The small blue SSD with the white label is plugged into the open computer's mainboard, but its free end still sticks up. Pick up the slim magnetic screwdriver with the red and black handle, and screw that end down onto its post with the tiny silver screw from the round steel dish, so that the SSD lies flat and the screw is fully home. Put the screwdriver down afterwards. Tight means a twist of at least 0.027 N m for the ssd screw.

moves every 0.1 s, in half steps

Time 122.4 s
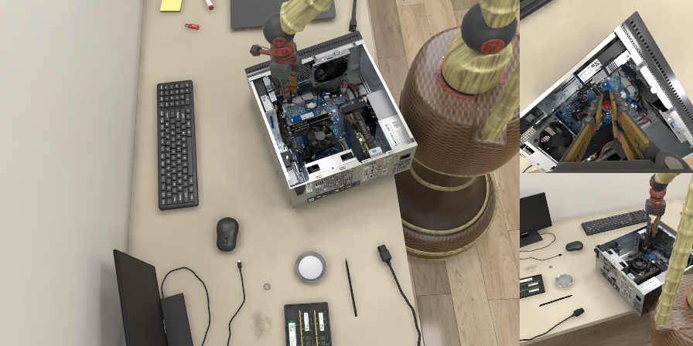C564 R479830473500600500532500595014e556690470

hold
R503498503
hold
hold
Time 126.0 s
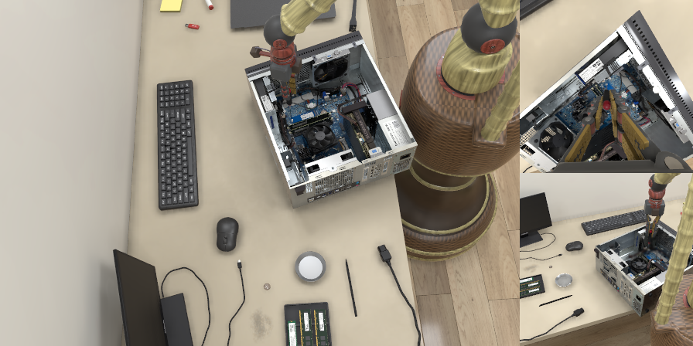C564 R479831472500600501532499595014e556690470

hold
hold
hold
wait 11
R503496503
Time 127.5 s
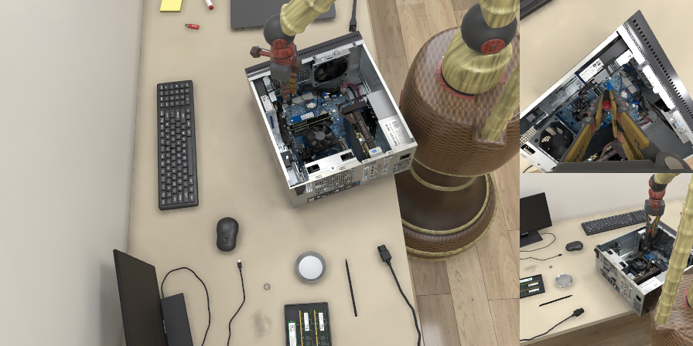C564 R479831472500600500532500595014e556690470

hold
R503496503
R503494503
hold
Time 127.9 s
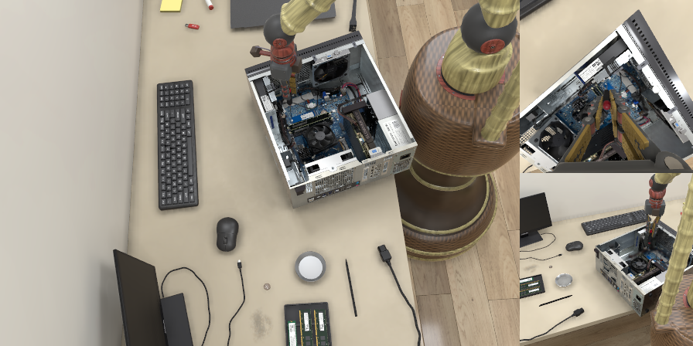C564 R479831472500600500532500595014e556690470

R504494501
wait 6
R502496501
hold
R501496498
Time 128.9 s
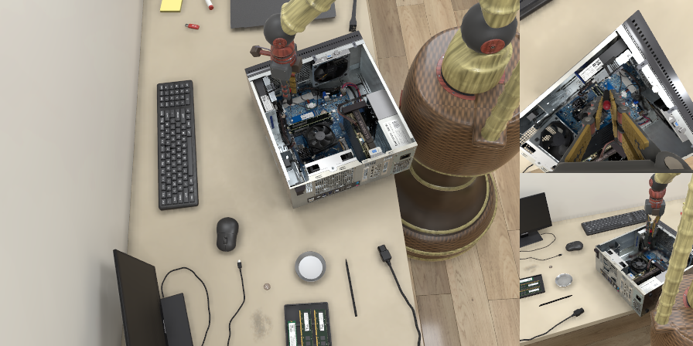C564 R479830472500600500532500595014e556690470

R501496498
R501496498
hold
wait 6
R504498501
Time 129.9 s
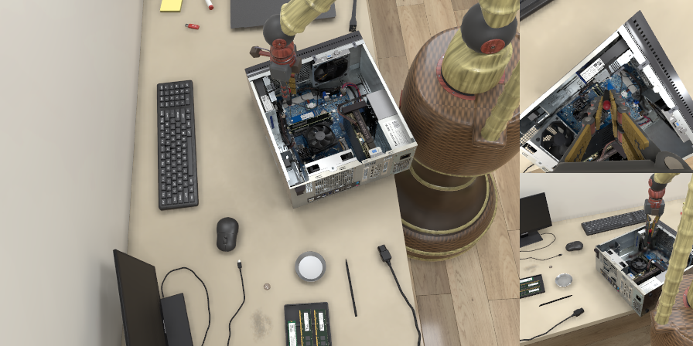C564 R479830471500600500532500595014e556690469

R504500501
R504500501
hold
hold
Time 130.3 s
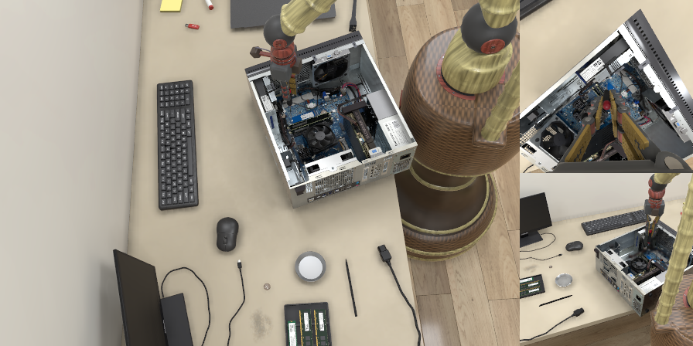C564 R479831471500600500532500595014e556690469

hold
hold
hold
hold
R502498501500520500500
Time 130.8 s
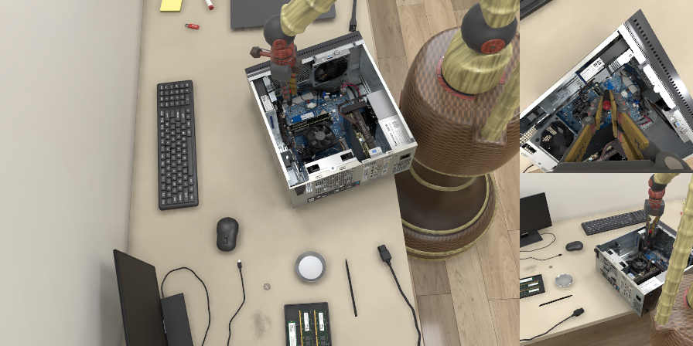C564 R479831471500600500533500594014e556690469

R502498501500544500500
R501498502500570500500
R501498502500588500500
R501498502500598500500
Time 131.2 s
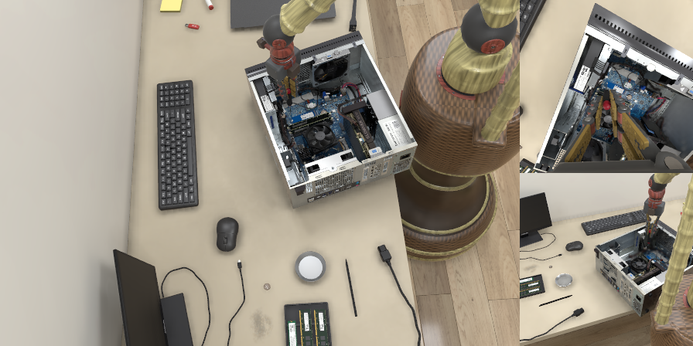C564 R479831471500600500576500565014e556690470

R503498503500598500500
R503498503500598500500
R503498503500600500500
R501498502500600500500
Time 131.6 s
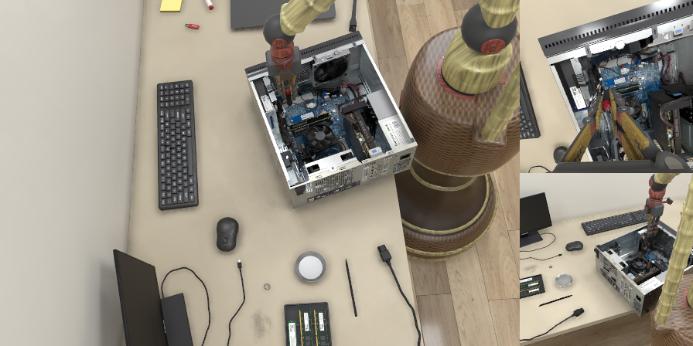C564 R479831471500600500600500499014e556690470

R501498502500598500500
R503498503500598500500
R503498503500600500500
R503498503500600500500
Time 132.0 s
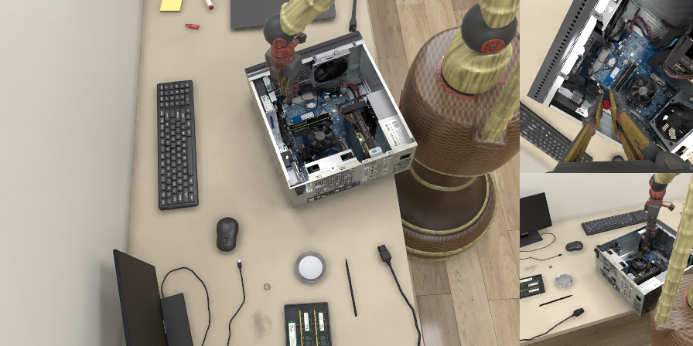C564 R479831472500600500575500434014e556689470

R503498503500598500500
R503498503500598500500
R503498503501596498500
R503498503501578498500
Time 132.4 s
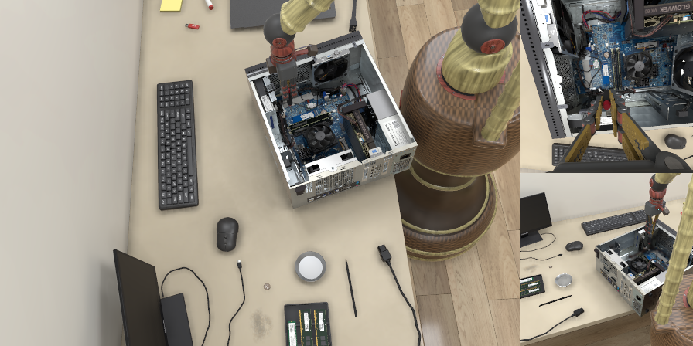C564 R479831472500600500517500401014e555689470

R501498502500556500500
R502498501502530501500
Re507514498
hold
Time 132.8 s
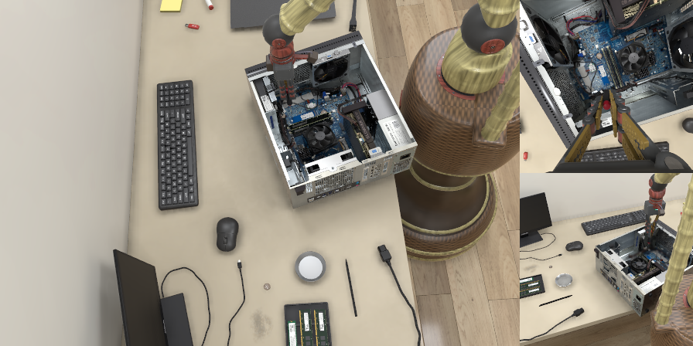C564 R479831472501600501498501400014e555690470

R503498503
hold
Re502508501
hold
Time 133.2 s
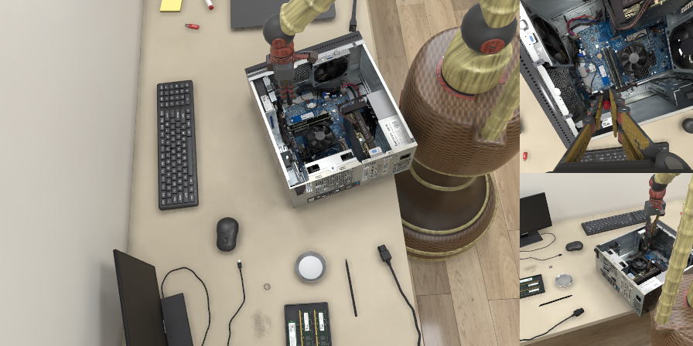C564 R479831472501600500498500400014e556690470

R502496501499500502500
hold
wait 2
R502494501
R500492500
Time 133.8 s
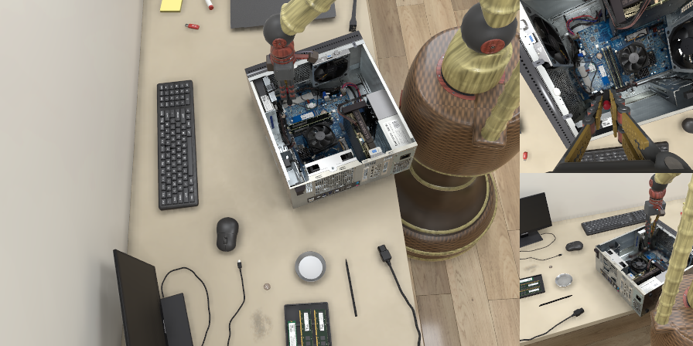C564 R479831472500600500498500400014e556690470

R499492502
R499494502
hold
hold
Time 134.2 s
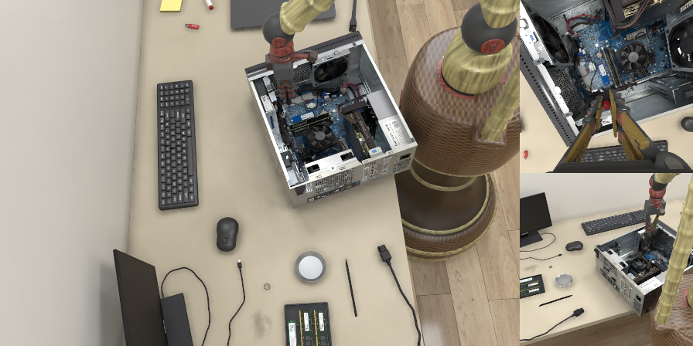C564 R479830472500600500498500400014e556690470

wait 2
R504498501
R506498502
R505500504
R503500503
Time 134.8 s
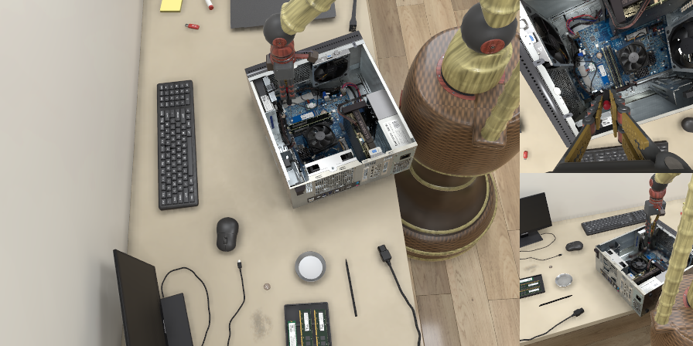C564 R479831472500600500498500400014e557690470

hold
R502498501
hold
hold
hold
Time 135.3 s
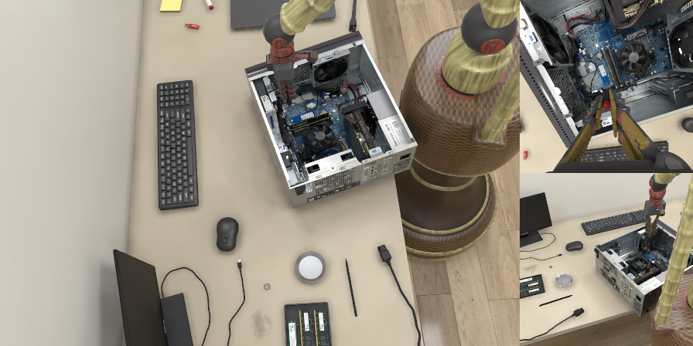C564 R479831472500600500498500400014e556690470

R504498501500518500500
R504498501500540500500
R504498501500564500500
R503498503500580500500
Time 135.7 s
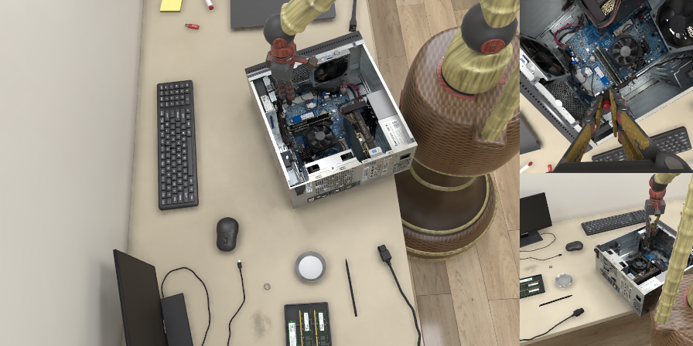C564 R479831472500600500466500406014e556690470

R503498503500588500500
R504498501500588500500
R504498501500588500500
R504498501500590500500
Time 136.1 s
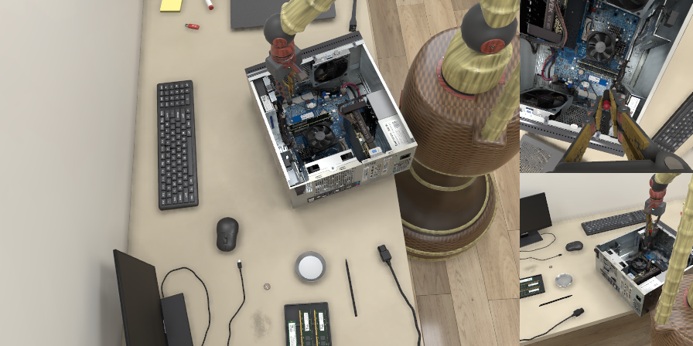C564 R480831472500600500417500445014e556690470

R504498501500590500500
R502498499500590500500
R502498499502590501500
R502498501502590501500
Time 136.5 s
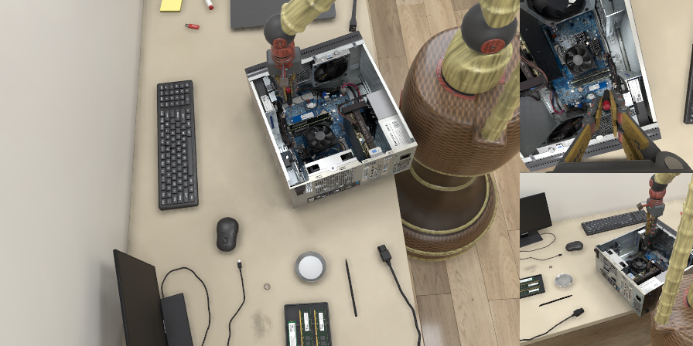C564 R480831472500600500400500506014e556690470

R504498501500588500500
R504498501500588500500
R502498501500590500500
R502498499500590500500
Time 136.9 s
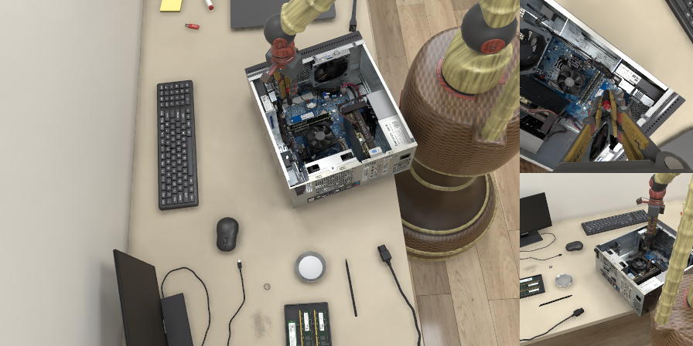C564 R480831472500600500424501565014e556690470

R502498501502590501500
R502498501502586501500
R502498501500570500500
R502498501499550502500
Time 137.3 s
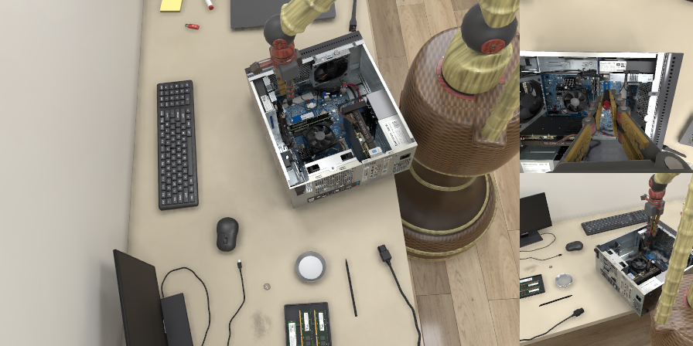C564 R480831471500600500469500595014e556690470

R502498501499526502500
hold
hold
R501498502500500500500
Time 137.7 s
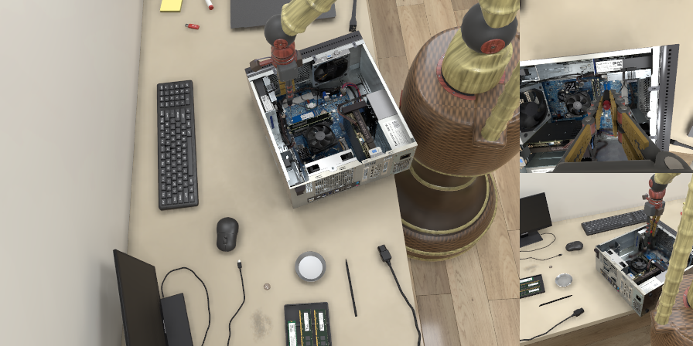C564 R480831471500600500476500597014e556689470

hold
R501494502
R502492501
R502490501
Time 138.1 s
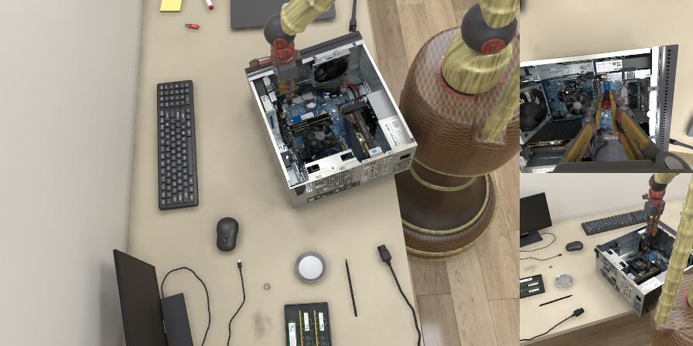C564 R479830471500600500476500597014e556689470

R504492501500492500500
R503494503500466500500
R503496503500436500500
R501496502498410499500
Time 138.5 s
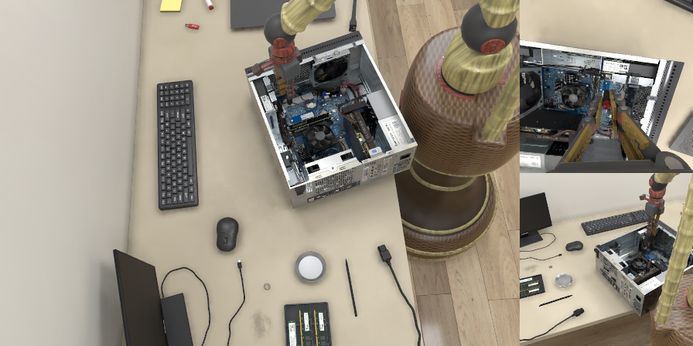C564 R480830471500600500447500585014e556689470

R503496503498394499500
R503496503498388499500
R503496503499386502500
R501496502499384502500
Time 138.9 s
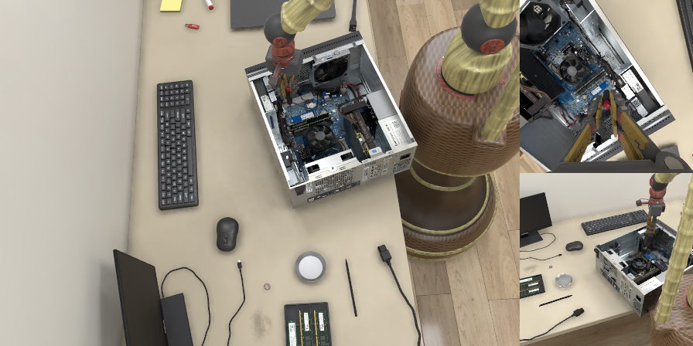C564 R480830472500600500402500521014e556689470

R501496502500384500500
R501498502500386500500
R501498504498386499500
R501498504498386499500
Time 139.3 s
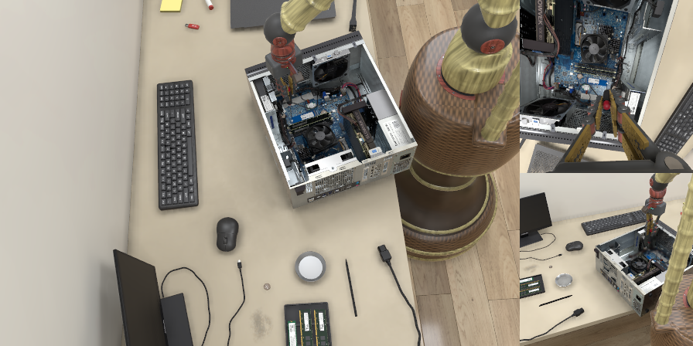C564 R479830472500600500418500443014e556689470

R501496502500386500500
R502496501500384500500
R502496501500384500500
R499498502500386500500
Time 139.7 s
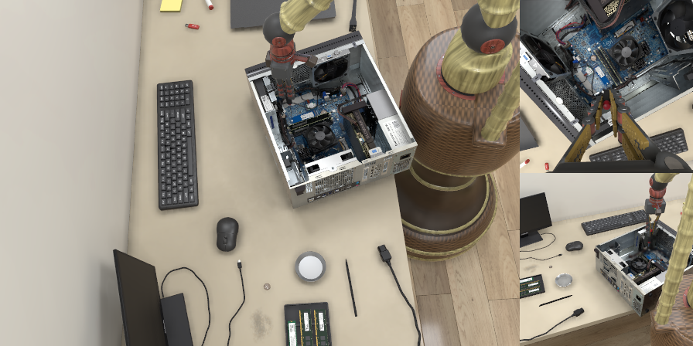C564 R479830472500600500486500401014e556689470

R500498500498386499500
R500498500498384499500
R502496501499384502500
R502496501499386502500
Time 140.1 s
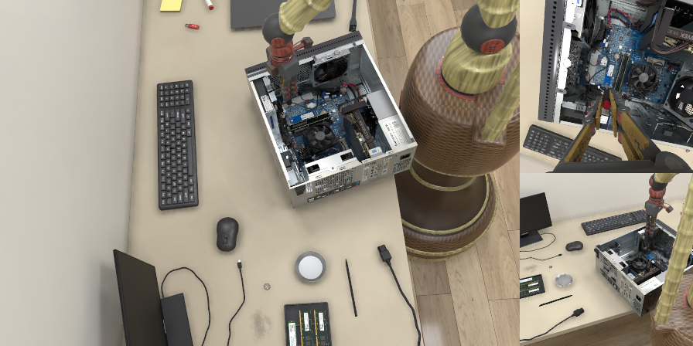C564 R479830472500600500563500423014e555689470

R502496499500386500500
R502496499500384500500
R502496501500384500500
R502496501498386499500
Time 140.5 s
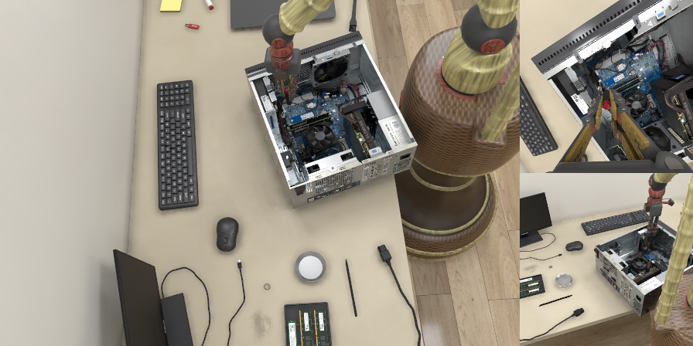C564 R479830472500600501600500494014e555688470

R504498501498386499500
R504498501499384502500
R504496499499384502500
R504496499500386500500
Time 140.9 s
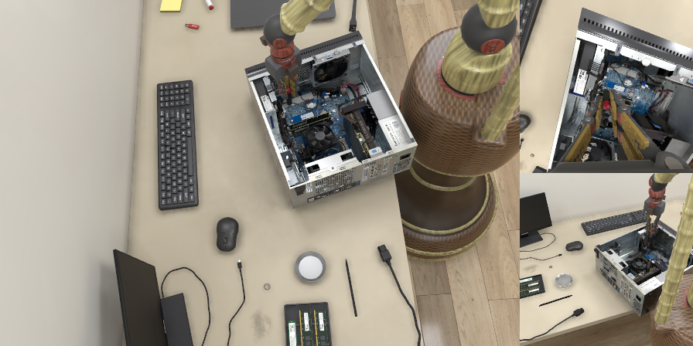C564 R479830471500600500572500569014e555688470

R504496501500396500500
R504498501498422499500
R504496501498452499500
R503496503500478500500
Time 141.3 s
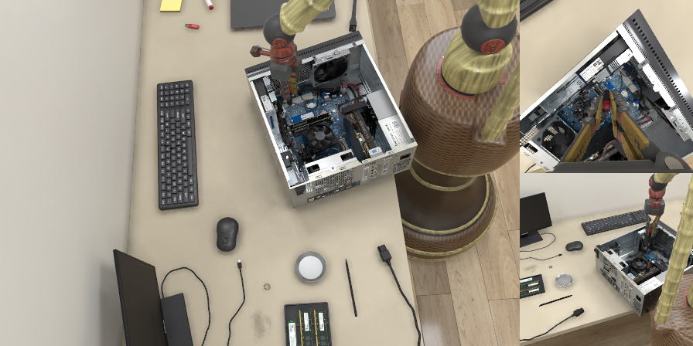C564 R479830471500600500531500595014e555688470

R501496502
R502496501500498500500
hold
hold
R502498501
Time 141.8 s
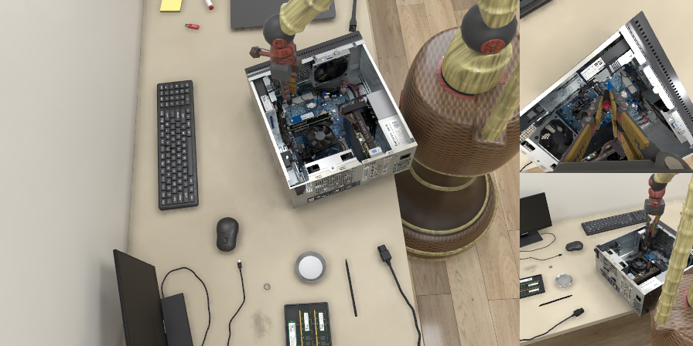C564 R479830471500600500529500596014e555688470

R502500501
R502502501
R504502501
hold
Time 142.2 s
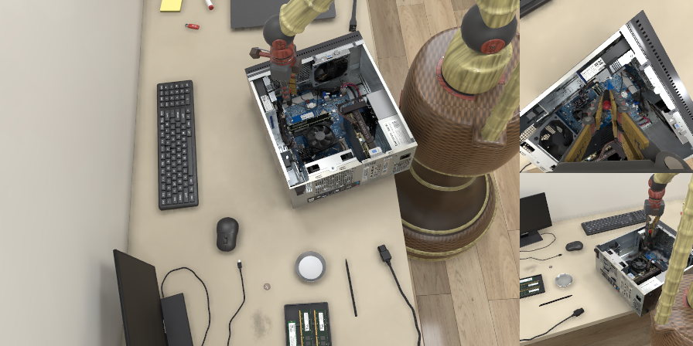C564 R479831471500600500530500596014e554688469

hold
hold
R501500502500526500500
R501500502500554500500
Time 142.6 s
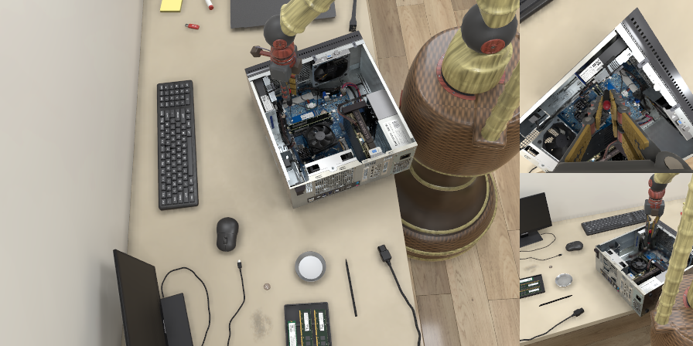C564 R479831471500600500541500591014e555688469

R501498502500576500500
R501498502500590500500
R501500502500598500500
R501500502500600500500
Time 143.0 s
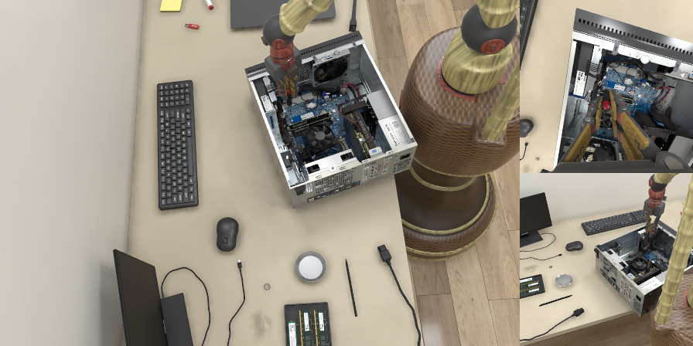C564 R479831471500600500587500549014e554688470

R501498502500598500500
R501498502500598500500
R501500502500598500500
R503498503500598500500
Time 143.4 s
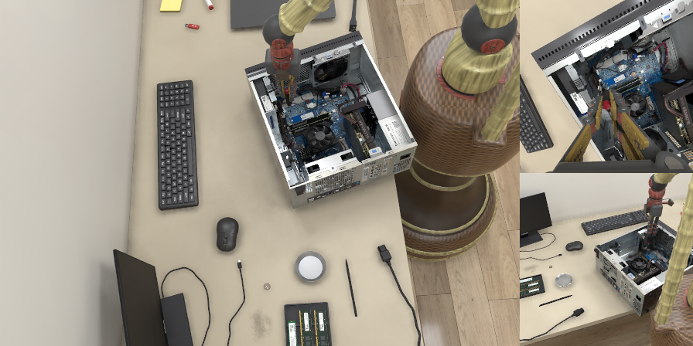C564 R479831471500600500598500481014e554688470

R503498503500598500500
R503498503500600500500
R503498503500600500500
R503498503500598500500
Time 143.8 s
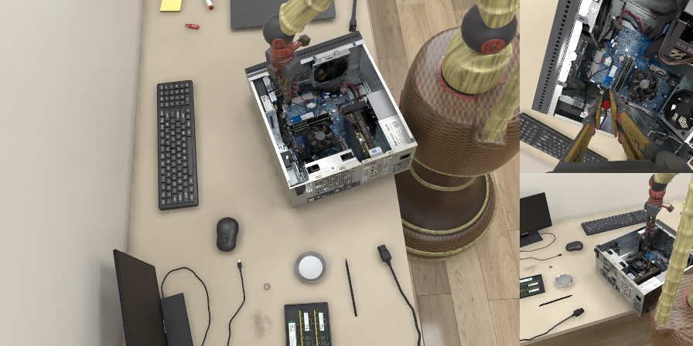C564 R479831472500600500562500421014e554688470

R503498503500598500500
R503498503500598500500
R503498503500598500500
R503498503500598500500
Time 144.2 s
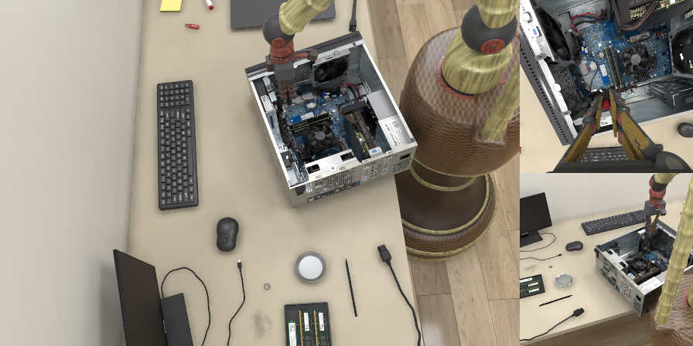C564 R479831472500600500497500400014e554688470

R504498501500600500500
R506498502500600500500
R506498502500598500500
R504498501500598500500
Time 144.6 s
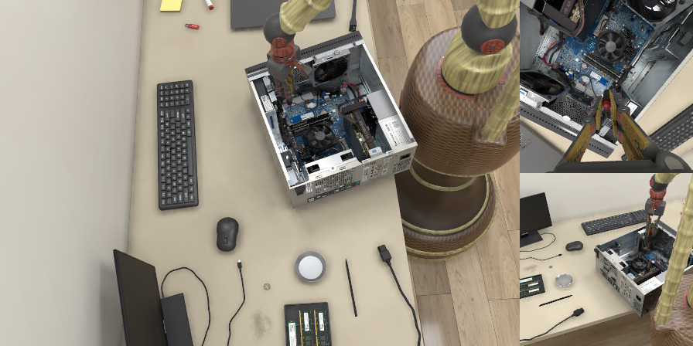C564 R479831472500600500432500426014e554688470

R504498501500598500500
R504498499502598501500
R504498499502598501500
R502498499500598500500
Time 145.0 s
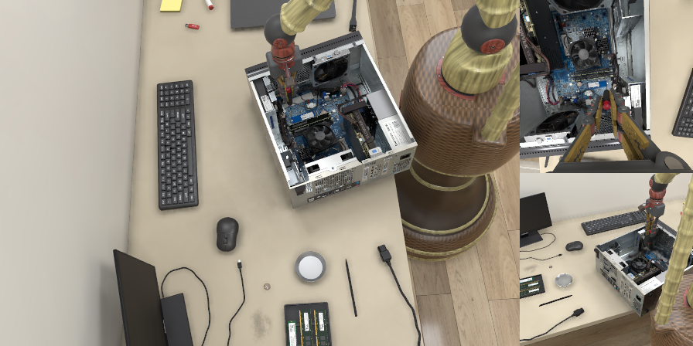C564 R480831472500600500401500488014e554688470

R502498501500598500500
R502498501500600500500
R502498501500600500500
R502498501502598501500
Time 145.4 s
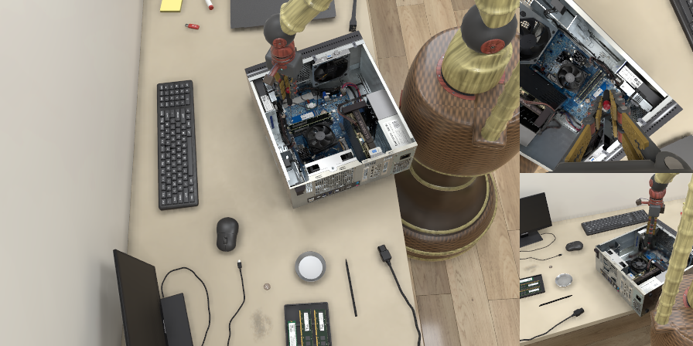C564 R480831472500600500417501556014e554688470

R502498501502598501500
R502498501502596501500
R502498501499584502500
R502498501499568502500
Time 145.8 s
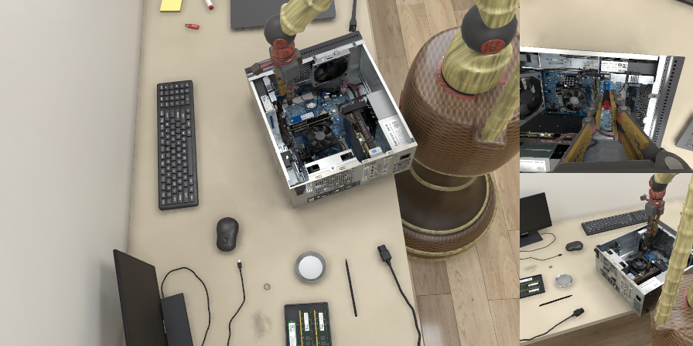C564 R480831471500600500466500594014e554687470

R502498501500540500500
hold
R502498501500502500500
hold
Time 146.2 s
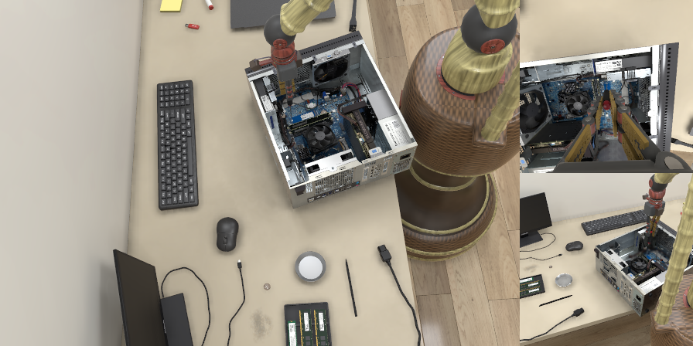C564 R480831471500600500478500598014e554687470

hold
R501496502
R501492502
hold
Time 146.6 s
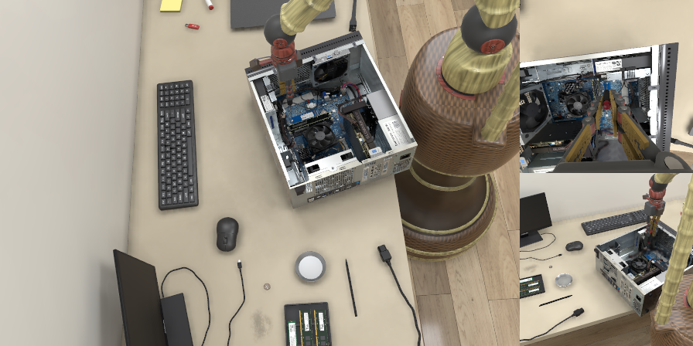C564 R480830471500600500478500597014e554687470

R502490501500494500500
R502492501500470500500
R501494502500442500500
R503498503500414500500
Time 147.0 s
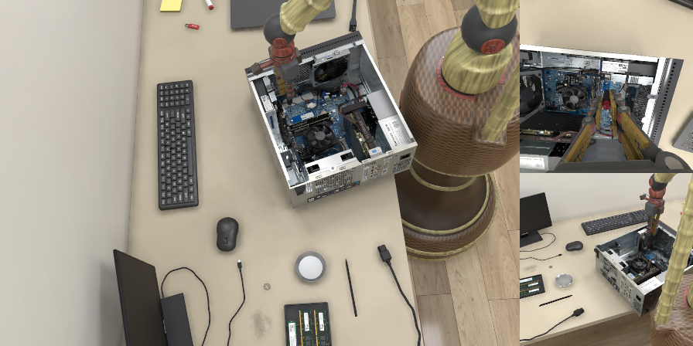C564 R480830471500600500451500587014e554687470

R503498503500396500500
R503496503498388501500
R503496503498386499500
R503496503498386499500
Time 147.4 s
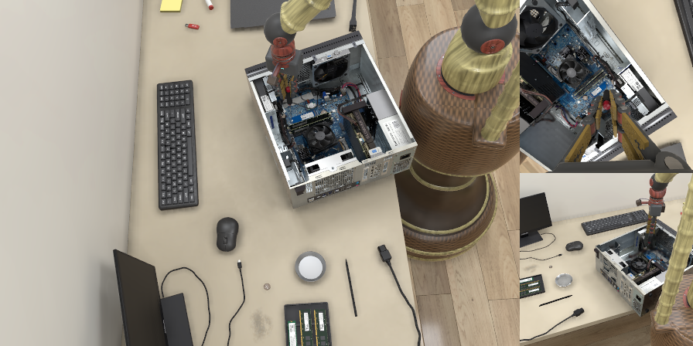C564 R480830472500600500403500526014e554687470

R501498502500384500500
R501496504500384500500
R501496502500386500500
R501496502498386499500
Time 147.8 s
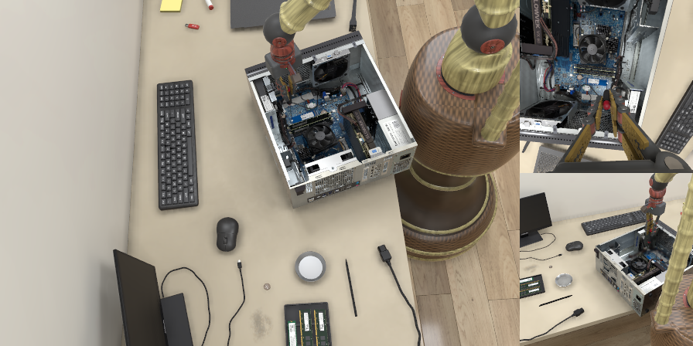C564 R479830472500600500415500447014e554687470

R501498502498384499500
R501498502498384499500
R501498502499384502500
R501496502499386502500
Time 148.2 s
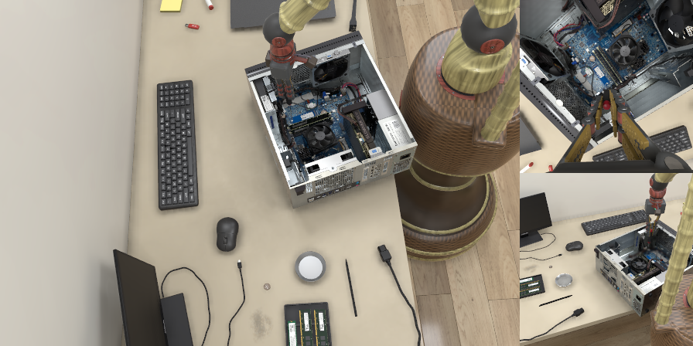C564 R479830472500600500482500402014e554687470

R502496501500386500500
R500496500500384500500
R500498500500384500500
R500498500498384499500
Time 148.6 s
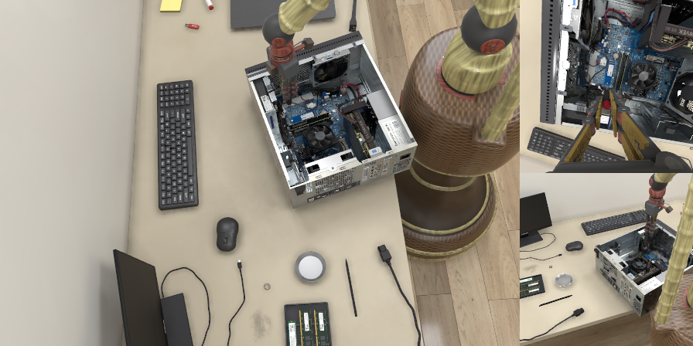C564 R479830472500600500560500420014e553687470

R502496499498384499500
R502496499500386500500
R502496499499386502500
R502496501499384502500
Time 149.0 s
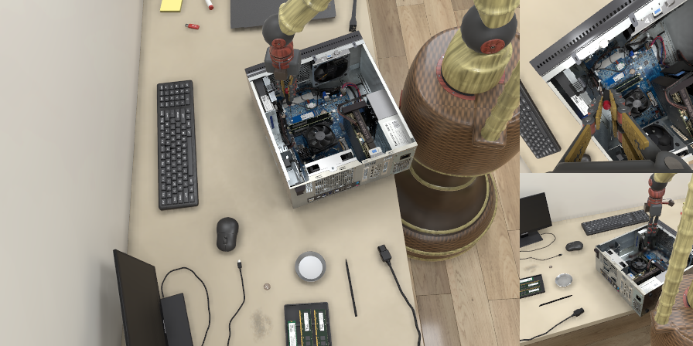C564 R479830471500600500599500490014e553687470

R504496501500384500500
R504498501500384500500
R504498499498386499500
R504496501498386499500
